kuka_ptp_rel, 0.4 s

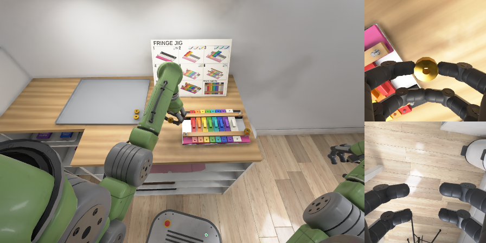R joints 40 -5 94 26 114 154 49, 422 -486 117, -1 0 -100, 91 42 -1, 34, tips 18 -25 130, 18 24 130, -18 24 130, -18 -25 131. L joints -5 -11 97 24 54 -141 -45, 520 164 82, 0 1 -100, 25 97 1, 22, tips 19 20 131, 18 -18 131, -18 -6 128, -18 6 128. Torso joints 620. Base. Camera 104 16 658, 58 14 -81, 24 -97 0

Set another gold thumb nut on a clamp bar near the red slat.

R: PTP_REL {A1 -0.02, A2 -0.11, A3 0.13, A4 0.02, A5 -0.04, A6 0.03, A7 -0.02}
R: GRIP(33.7)
L: PTP_REL {A1 -8.69, A2 1.67, A3 -0.26, A4 -1.86, A5 -0.67, A6 0.91, A7 8.02}
L: GRIP(7.4)
